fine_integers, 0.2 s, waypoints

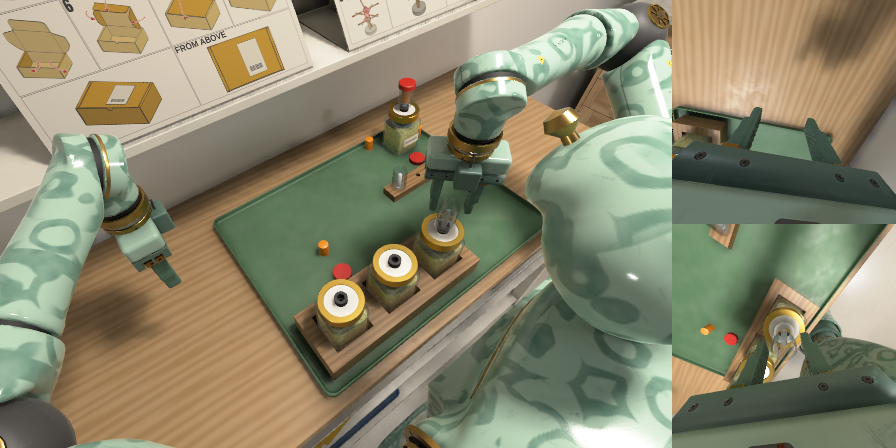R 347 -114 204, 0 1 -100, -71 -70 0, 46. L 552 319 180, 0 1 -100, 100 -1 0, 60. Base. Camera 135 260 662, 51 -34 -79, -59 -80 -4
34735,-11370,20372,-28929,12119,13,4564,55160,31892,17967,-22234,-22099,-130,5989,0,0,0

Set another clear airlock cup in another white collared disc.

36986,-14034,20931,-28937,12127,8,4564,55142,31881,17972,-22233,-22100,-133,5989,-3,4,0
